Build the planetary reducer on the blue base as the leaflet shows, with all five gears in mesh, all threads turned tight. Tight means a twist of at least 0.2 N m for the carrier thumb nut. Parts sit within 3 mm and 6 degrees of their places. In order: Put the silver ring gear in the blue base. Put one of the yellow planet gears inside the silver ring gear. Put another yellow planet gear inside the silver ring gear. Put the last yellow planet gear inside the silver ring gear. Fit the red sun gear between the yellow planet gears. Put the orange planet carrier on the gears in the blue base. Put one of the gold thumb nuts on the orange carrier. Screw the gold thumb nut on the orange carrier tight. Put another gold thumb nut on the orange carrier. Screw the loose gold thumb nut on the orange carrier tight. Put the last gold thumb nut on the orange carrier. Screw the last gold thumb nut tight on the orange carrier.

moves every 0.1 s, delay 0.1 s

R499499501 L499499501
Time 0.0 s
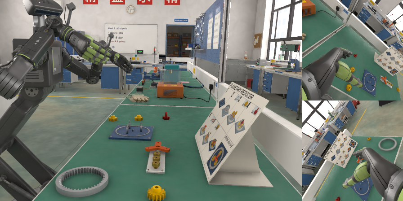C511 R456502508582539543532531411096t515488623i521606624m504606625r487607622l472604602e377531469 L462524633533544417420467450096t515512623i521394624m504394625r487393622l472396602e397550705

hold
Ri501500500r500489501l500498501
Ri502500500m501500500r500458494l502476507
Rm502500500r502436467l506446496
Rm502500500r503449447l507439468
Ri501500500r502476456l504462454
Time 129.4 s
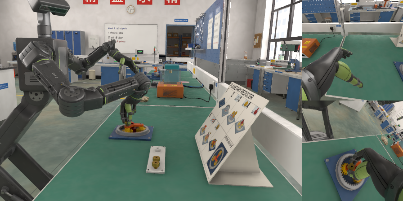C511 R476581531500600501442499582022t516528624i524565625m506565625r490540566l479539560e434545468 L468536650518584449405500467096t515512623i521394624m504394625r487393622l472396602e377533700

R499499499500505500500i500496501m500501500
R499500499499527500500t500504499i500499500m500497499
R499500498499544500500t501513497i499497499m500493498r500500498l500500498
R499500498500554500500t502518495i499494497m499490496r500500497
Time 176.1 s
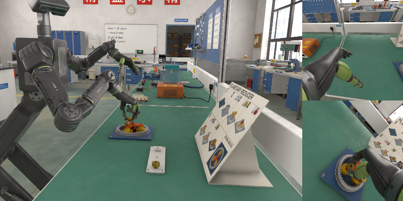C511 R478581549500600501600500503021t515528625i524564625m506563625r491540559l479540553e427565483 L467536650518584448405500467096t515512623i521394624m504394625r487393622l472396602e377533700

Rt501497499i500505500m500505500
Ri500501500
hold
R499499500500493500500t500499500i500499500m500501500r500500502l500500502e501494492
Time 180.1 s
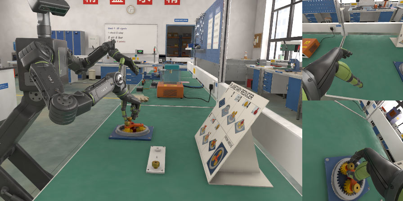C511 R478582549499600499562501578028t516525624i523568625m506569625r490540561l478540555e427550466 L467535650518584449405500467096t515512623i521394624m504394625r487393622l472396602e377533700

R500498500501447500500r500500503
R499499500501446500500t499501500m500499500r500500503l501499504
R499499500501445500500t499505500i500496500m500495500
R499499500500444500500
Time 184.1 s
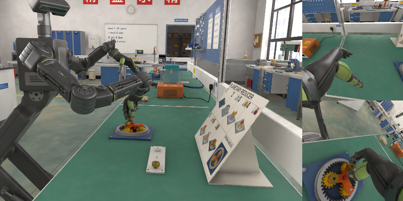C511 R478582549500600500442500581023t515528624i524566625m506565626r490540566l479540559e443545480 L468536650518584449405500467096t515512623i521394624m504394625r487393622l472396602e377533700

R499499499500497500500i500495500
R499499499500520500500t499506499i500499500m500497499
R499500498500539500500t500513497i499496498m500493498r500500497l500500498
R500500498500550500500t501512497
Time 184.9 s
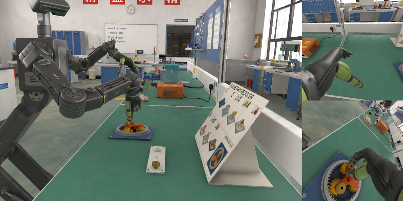C511 R478582549499600499517501599018t515530624i524564625m506563625r490540562l479540556e430547466 L467536650518584448405500467096t515512623i521394624m504394625r487393622l472396602e377533700

R499499499500551499500r500500497l500501498
R499499499500551499500l500500498
R500499499500552500500t502517495r500501497l500500498
R501499499500553500500t502515495r500500498
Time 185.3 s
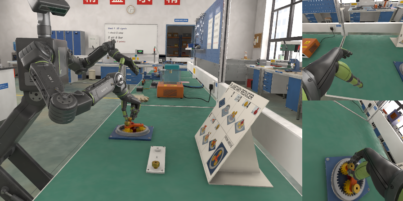C511 R478582549500600500574500567018t516530624i524564625m506563625r490540559l479541554e426552466 L467536650518584448405500467096t515512623i521394624m504394625r487393622l472396602e377533700

R501499499500547500500t500507498i500496499m500496498r500500499
R500499499500536500500t499500500i500501500m500501500r500500502l500500501
R500499499500514500500t500499499i500503500m500504500r500500502
R500499499500489500500t500497499i500505500m500505500
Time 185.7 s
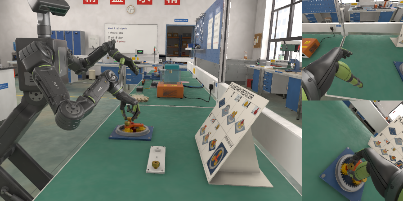C511 R478582549500600501600500506020t515528624i524563625m507563625r490540558l479541553e428562479 L467536650518584448405500467096t515512623i521394624m504394625r487393622l472396602e377533700

R499499499499467500500
R499499499499453500500t500499500i500502500
R499499499500447500500m500502500r500500501l500500501
R499498500501446500500t500500501i500501501r500500502l501499503
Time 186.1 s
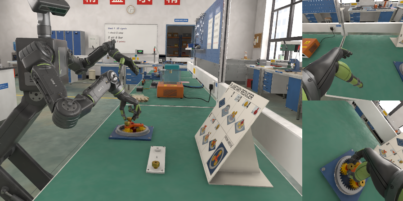C511 R478582549499600499590501545027t515525623i524568625m507568625r490540559l478541554e427556471 L467535650518584449405500467096t515512623i521394624m504394625r487393622l472396602e377533700

R499498500502448500500t500500501l500499504e507475486
R499499500502449500500r500500502l500499504
R499499499501449499500t500499500r500500502
R499499500501447500500
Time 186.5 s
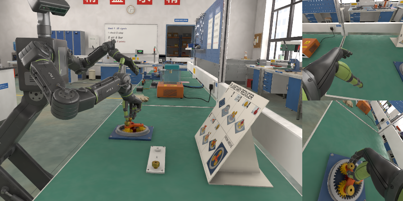C511 R478582549499600499523501597029t515525624i524569626m507569625r490540562l478540558e432545466 L467536650518584449405500467096t515512623i521394624m504394625r487393622l472396602e377533700

R499499500501445500500t500505500i500493500m500496501r500500504l501500501
R499499500501444499500t500505500
R499498500500449499500i500493499m500495500
R499498500500460500500t500504500i500498499m500494499
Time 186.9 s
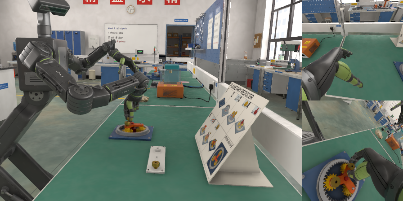C511 R478582549500600501453499588023t515528624i524565626m507566626r491540565l479539559e441544476 L468536650518584449405500467096t515512623i521394624m504394625r487393622l472396602e377533700

R499499500500479500500t500499500m500494500
R499499499500504500500t500507498i499495499m500497499r500500499
R499499498499527500500t500514496i499492498m499496498r500500497l500500497
R500500498499544500500t501516495m499496497
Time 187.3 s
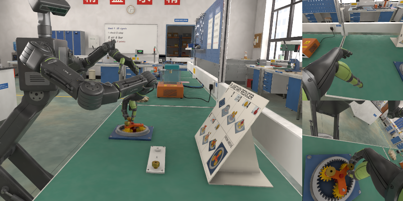C511 R477582549499600501428499570021t516527625i524563625m507563626r490540566l479539559e445543483 L468536650518584448405500467096t515512623i521394624m504394625r487393622l472396602e377533700

R500499498500553499500t502516496i499492498m499494497r500500497
R500499499501555499500t503517495i498491497m500493497r500500497l501500498
R500499499501555500500t503518495i498490497m500492497l501501498
R499499500501554500500t504518494i497489496m500491496r499500497l501501498e473517487
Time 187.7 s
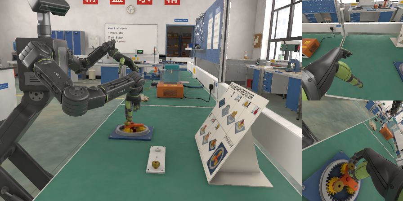C511 R478582549500600500503500600018t514530624i525562625m506563625r491540562l479540556e432546467 L467535650518584448405500467096t515512623i521394624m504394625r487393622l472396602e377533700

R500499499500553500500r499500497l500500498e477527500
R500499499500553500500l500500498
R500499499500553500500r500501497l500500498
R501499499500555500500
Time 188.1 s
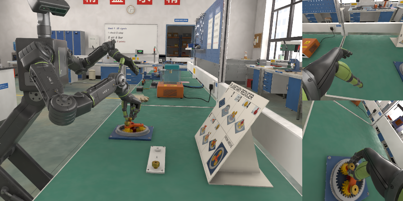C511 R478582549499600500566500575018t515530624i524563625m506563625r490540559l479540553e425554467 L467536650518584448405500467096t515512623i521394624m504394625r487393622l472396602e377533700

R501499498500552500500t502512497i499493498m500495498r500500499
R501498498500542500500t500503500i500498500m500499500r500499501l500500501e510516531
R501498498500529500500t500499500i500502500m500502500
R500499498499515499500t500497500i500504500m500504500
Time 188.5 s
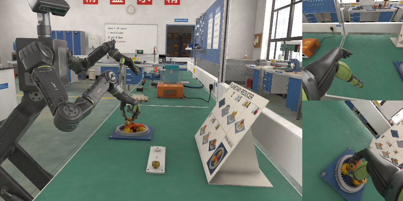C511 R478582549499600501600501506020t515528625i524563626m506563625r490540558l479540553e427564481 L467536650518584448405500467096t515512623i521394624m504394625r487393622l472396602e377533700

Rt500497499i500505500m500505500
Ri500504500
hold
R499499500i500502500m500501500r500500502l500500502
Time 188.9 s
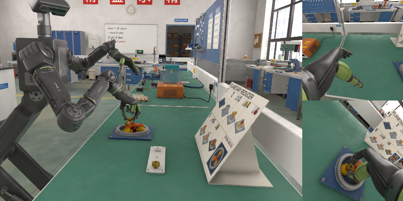C511 R478582548500600500600500498028t515525624i524567626m506568625r490540559l478540553e428564483 L467536650518584449405500467096t515512623i521394624m504394625r487393622l472396602e377533700

Rm500501500
R499499500t500500501r500501504
R499500500r500500504l500500502
Ri499500500r500500504
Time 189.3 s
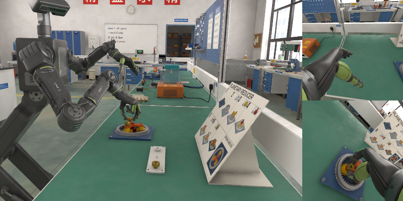C511 R478582549500600500600500498030t515524624i524569626m506569625r490540561l478540555e428564483 L467536650518584448405500467096t515512623i521394624m504394625r487393622l472396602e377533700

Rl500500502
Rr500500502
Rl500500502
R499499499500492500500l501499502
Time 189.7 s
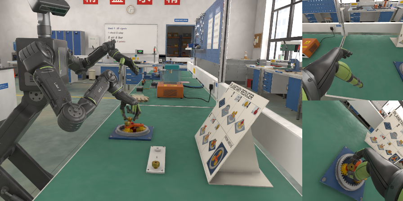C511 R478582549500600500600500498030t515524625i523569626m506569625r490540565l478540557e428564483 L467536650518584448405500467096t515512623i521394624m504394625r487393622l472396602e377533700

R499499499500481500500l501499502
R499499499500467500500
R499499499500455500500
R499498499501449500500
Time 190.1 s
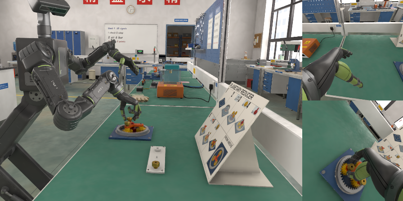C511 R478582549500600499594501534030t515524625i523569626m506569625r490540566l479539559e426561476 L467536650518584448405500467096t515512623i521394624m504394625r487393622l472396602e377533700

R499498499501448500500
R499498499501449500500
R499499500501449500500
R500499500501448500500
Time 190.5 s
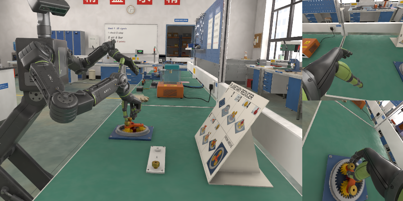C511 R477582549499600499544501590030t515524625i523569626m506569625r490540566l479539559e427550466 L467536650518584449405500467096t515512623i521394624m504394625r487393622l472396602e377533700

R500498500501447500500t500502500i500498500m500499500
R499498500501447500500t500506500i500495500m500496500
R498499500500447499500i500495500
R498499500500454499500t500506500i500494500m500496500
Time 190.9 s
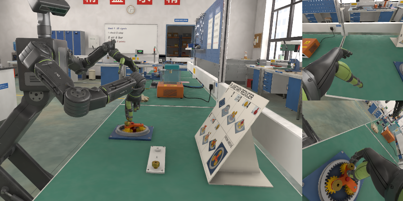C511 R478582549500600500457500590023t515528625i523565626m506566625r490540566l479539559e440546476 L468536650518584449405500467096t515512623i521394624m504394625r487393622l472396602e377533700

R499499500500465500500t500500499i500494500m500496501
R499499500500485500500i500499499m500495500
R499499500500509500500t499503499i500498499m500499500
R499499498500529500500t500513497i499495498m500498498r500501499l500500499
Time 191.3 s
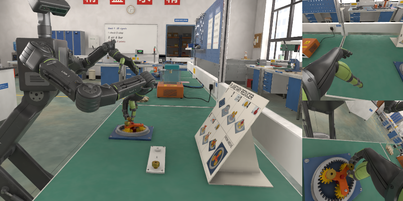C511 R477582549499600500434499575021t516526625i524563625m506562626r490540566l479539559e444545483 L468536650518584448405500467096t515512623i521394624m504394625r487393622l472396602e377533700

R499499498500544500500t501520495i499492498m500495497r500500497l500500497
R499499499500551500500t503522494i499490498m500492497
R499499499500553500500t505522493i498489497m499491496r500500497
R499499500500552500500r500500497l501501498
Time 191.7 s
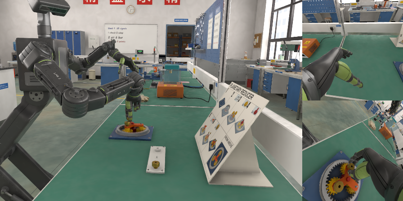C511 R478582549499600500504500600018t513530624i524563626m506563625r490540563l479539557e433547469 L467535650518584449405500467096t515512623i521394624m504394625r487393622l472396602e377533700

R499499500500551499500i498488496r500500497l501501498
R499499500500551499500r500500497l501501498
R500499500501552500500t505521493r500500497l500500498
R500499500501553500500e497525520
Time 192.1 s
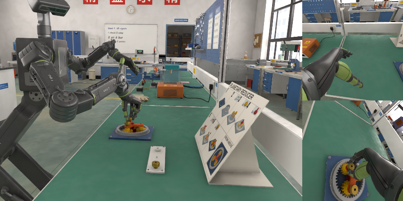C511 R478582549499600500565501576017t514530624i525562626m505562625r491540560l479540554e427549465 L467535650518584449405500467096t515512623i521394624m504394625r487393622l472396602e377533700

R500499500500554499500t506521493r500501498l500500498
R500499500499548499500t503511497i498494498m500496498r500501500l500500499
R500499500499537500500t499500500i499500500m500501500r500500501l500500501
Rt499498500i500502500m500503500
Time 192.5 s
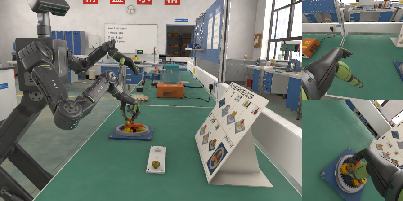C511 R478582549500600501599500513018t514529624i524563626m505562624r491541558l479540552e427560476 L467536650518584449405500467096t515512623i521394624m504394625r487393622l472396602e377533700

R500499500500495500500t500497500i501504500m500505500
R500499499500473499500t501496500i500508500m500506501r500500502l500500502
R499499499499457499500t502497500i500506500r500500503l501499503
R498499499499449500500i499503500m501502501r500500504l501498503
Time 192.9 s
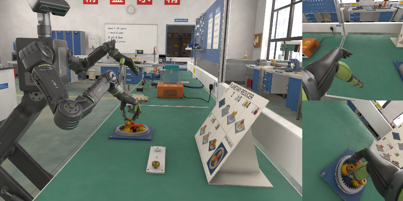C511 R478582549500600500592500539030t514524625i524570626m505568625r491540561l479540555e427557472 L467536650518584448405500467096t515512623i521394624m504394625r487393622l472396602e377533700

R499499499500447500500t501500500m501501500r499500504l501499503
R499499499501448500500l500500502
R499499499501449500500
R500498499501448500500r500500502l500500501
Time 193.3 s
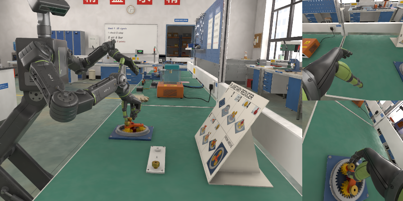C511 R477582549499600499547501588030t515524625i524570626m506569625r490540564l479539558e427549465 L467536650518584449405500467096t515512623i521394624m504394625r487393622l472396602e377533700

R500498500501448500500l500500501
R499499501501448500500t500506500i500494500m500495500
R498499500501447499500
R498499500500452499500t500506500i500494500m500495500
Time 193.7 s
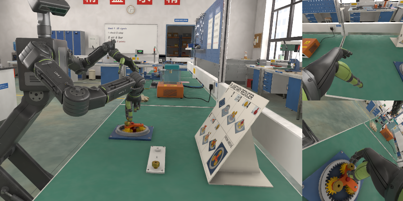C511 R477582549500600500462500592023t515527625i524566626m506566625r490540566l479539559e439545475 L468536650518584449405500467096t515512623i521394624m504394625r487393622l472396602e377533700

R499499500500462500500t500500499i500494500m500495500
R499499500500480500500t500500499i500494500m500495500
R499499499500504500500t500505499i500497499m500499500
R499499498499525500500t500514497i499495498m500498498r500501498l500500499
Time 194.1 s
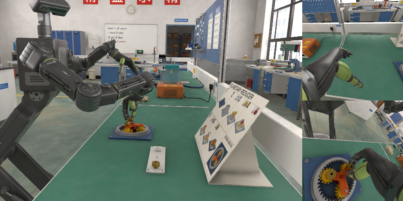C511 R477582550499600501433499575021t515526625i524562626m506562626r490540566l479539559e445544482 L468536650518584448405500467096t515512623i521394624m504394625r487393622l472396602e377533700

R500500498499541500500t501522494i498493497m500495497r500500497l501500497
R500499499500550500500t503523493i498490497m499491496
R499499499501553499500t504522493i498489496r500500497l501501497
R499499500501552499500r500500497l501501497
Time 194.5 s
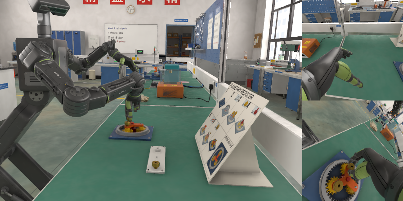C511 R478582549499600499490500600018t514530624i524563626m506563625r490540563l479539557e436546472 L467535650518584449405500467096t515512623i521394624m504394625r487393622l472396602e377533700

R499499500501551500500t504520493
R500499500501551501500r500500497l500500498e484512496
R500499500500550501500
R500498500500551500500t505521493r500501497l500500498
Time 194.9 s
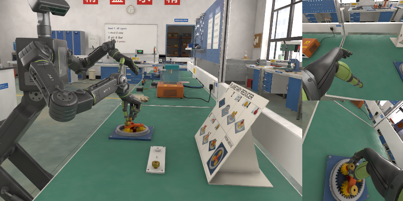C511 R478582549499600500562500579017t514530624i524562625m506563625r490540560l479540554e427549465 L467535650518584449405500467096t515512623i521394624m504394625r487393622l472396602e377533700

R500499499500552500500
R500499499500550500500t503514497i498493498m500494498
R500498499500541500500t500503499i500498499m500499499r500499501l500500501
R500498499499529500500t499499500i500502500m500502500
